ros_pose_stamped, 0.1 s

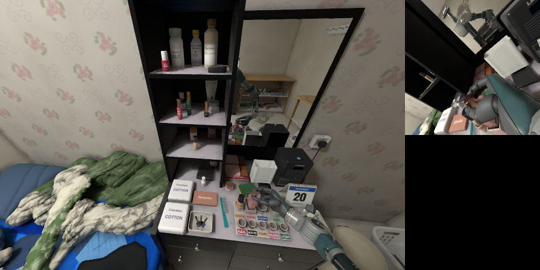R 424 -357 395, 50 86 -12, 86 -50 -4, 19, tips 14 32 124, 24 64 126, 6 67 124, -10 42 56, -22 42 51. Base. Head -15 34. Camera 136 -29 978, 80 -21 -56, -26 -97 0
pose: {position: {x: 0.4237, y: -0.3568, z: 0.3953}, orientation: {x: -0.655, y: -0.362, z: -0.567, w: 0.343}}
gripper: {position: 0.0188}
thumb: {thumb_x: 0.0144, thumb_y: 0.0316, thumb_z: 0.1240}
index: {index_x: 0.0236, index_y: 0.0643, index_z: 0.1256}
middle: {middle_x: 0.0056, middle_y: 0.0665, middle_z: 0.1243}
ring: {ring_x: -0.0097, ring_y: 0.0425, ring_z: 0.0557}
little: {little_x: -0.0220, little_y: 0.0418, little_z: 0.0510}
base: {forward: 0.0000, left: 0.0000, turn_left: 0.000}
head: {pan: -0.262, tilt: 0.593}

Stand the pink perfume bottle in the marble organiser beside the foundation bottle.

pose: {position: {x: 0.4236, y: -0.3555, z: 0.3896}, orientation: {x: -0.657, y: -0.364, z: -0.565, w: 0.341}}
gripper: {position: 0.0040}
thumb: {thumb_x: 0.0170, thumb_y: 0.0476, thumb_z: 0.1191}
index: {index_x: 0.0226, index_y: 0.0547, index_z: 0.1228}
middle: {middle_x: 0.0061, middle_y: 0.0606, middle_z: 0.1228}
ring: {ring_x: -0.0099, ring_y: 0.0420, ring_z: 0.0561}
little: {little_x: -0.0217, little_y: 0.0418, little_z: 0.0509}
